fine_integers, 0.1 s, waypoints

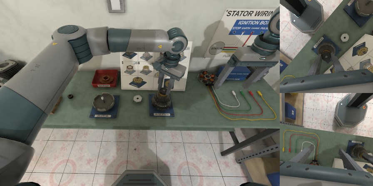R 488 -395 989, 0 0 -100, 2 100 0, 110. L 543 -126 899, 0 0 -100, 64 76 0, 39. Base. Head 0 50. Camera 133 -3 1365, 64 0 -77, 0 -100 0
48841,-39456,98889,278,31400,-25,10961,54297,-12554,89850,-10774,-29504,-17,3885,0,0,0,13,8716

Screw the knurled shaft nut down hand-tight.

48828,-39462,98905,294,31398,44,10961,54309,-12645,89842,-10962,-29443,5,5986,33,-19,2,11,8696
